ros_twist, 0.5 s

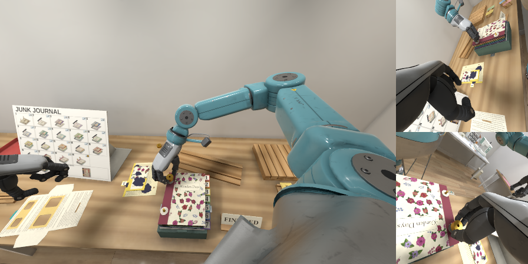R 402 -169 129, 1 0 -100, 0 100 0, 18, tips 14 27 125, 24 61 125, 6 59 125. L 548 102 202, 0 0 -100, -1 100 0, 20, tips 17 -22 106, 17 -71 108, 6 -43 74. Base. Head -43 40. Camera 136 -58 557, 56 -52 -64, -68 -73 0

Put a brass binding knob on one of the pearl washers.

right_twist: {linear: {x: -0.002, y: 0.002, z: -0.003}, angular: {x: 0.00, y: 0.00, z: 0.00}}
right_gripper: {position: 0.002}
right_thumb: {thumb_x: 0.000, thumb_y: 0.000, thumb_z: 0.000}
right_index: {index_x: 0.000, index_y: 0.000, index_z: 0.000}
right_middle: {middle_x: 0.000, middle_y: 0.000, middle_z: 0.000}
left_twist: {linear: {x: 0.000, y: 0.000, z: 0.000}, angular: {x: 0.00, y: 0.00, z: 0.00}}
left_gripper: {position: 0.020}
left_thumb: {thumb_x: 0.000, thumb_y: 0.000, thumb_z: 0.000}
left_index: {index_x: 0.000, index_y: 0.000, index_z: 0.000}
left_middle: {middle_x: 0.000, middle_y: 0.000, middle_z: 0.000}
cmd_vel: {linear: {x: 0.000, y: 0.000}, angular: {z: 0.000}}
head: {pan: 0.00, tilt: 0.00}
